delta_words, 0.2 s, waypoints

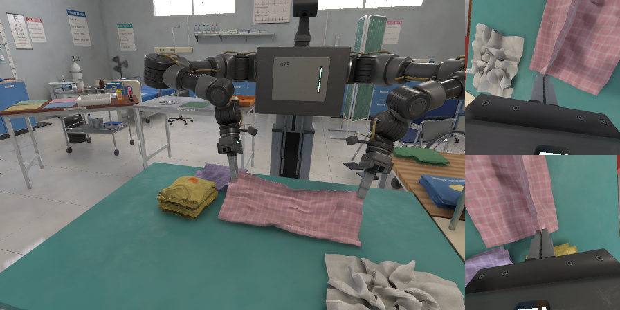R 6 380 771, 10 87 -48, -29 -43 -85, 2. L 369 381 649, -37 86 -34, 19 43 88, 2. Base. Camera 1277, 0 37 93, 100 0 0

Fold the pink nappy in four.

R right 6 down 19 away 19 tipnear 1 close 2 L right 7 down 19 away 22 tipnear 1 ccw 1 tipleft 1 close 2 B500500500
